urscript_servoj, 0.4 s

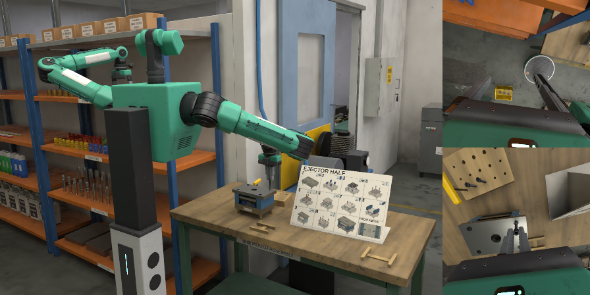R joints 55 43 -71 97 -116 87 53, 577 -237 197, 1 -1 -100, -5 -100 1, 12. L joints 42 122 -18 120 125 -100 17, 301 504 642, 0 0 -100, 0 -100 0, 110. Torso joints 866. Base. Camera -1069 -1122 773, 79 57 -22, 58 -82 -4
servoj([0.9549, 0.7514, -1.2371, 1.6929, -2.0296, 1.5148, 0.9298]) # right
rq_move(228) # right
servoj([0.7248, 2.1378, -0.3127, 2.0968, 2.1852, -1.7464, 0.2892]) # left
rq_move(0) # left
set_torso([0.866])
set_base([0.000, 0.000, 0.0000])

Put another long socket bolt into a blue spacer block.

servoj([0.9426, 0.7463, -1.2431, 1.6798, -2.0414, 1.4976, 0.9257]) # right
rq_move(255) # right
